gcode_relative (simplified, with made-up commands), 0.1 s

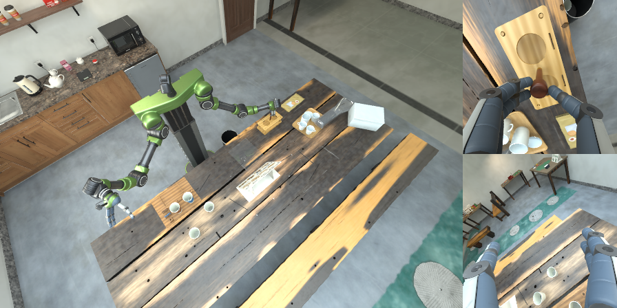R 578 -656 825, 84 -20 -51, -42 -83 -37, 126, tips 0 -75 146, 12 74 147, -12 74 147. L 285 827 208, 0 0 -100, -90 44 0, 25, tips 0 22 145, 12 -20 147, -12 -21 146. Base. Camera 1106 -255 1850, -39 25 -89, 63 77 -6

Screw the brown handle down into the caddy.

T2 G91 G1 X0.0 Y0.0 Z0.0 A0.0 B0.0 C0.0 S19.3
T2 M100 (thumb) 0.0 2.8 0.1
T2 M100 (index) 0.0 -1.4 0.2
T2 M100 (middle) 0.0 2.7 0.0
